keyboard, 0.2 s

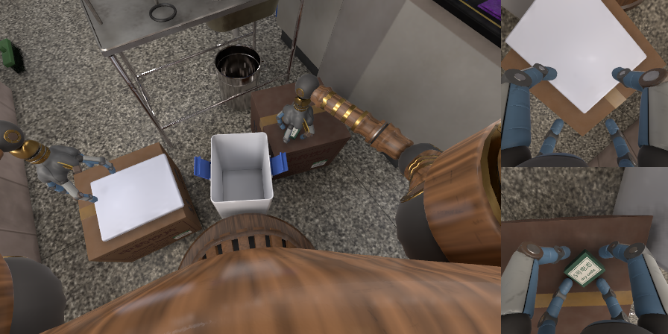R 196 885 565, 0 100 0, -85 0 53, 79, tips 0 -49 179, 49 0 179, 0 49 179, -49 0 178. L -581 775 285, 19 98 -6, 42 -14 -90, 139, tips 0 80 179, 79 0 179, 0 -79 179, -79 0 179. Camera 1233, 0 92 40, 100 0 0

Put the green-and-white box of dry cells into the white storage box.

R> x5 thumb 0 5 0 index -8 0 0 middle 0 -6 -1 ring 6 0 0
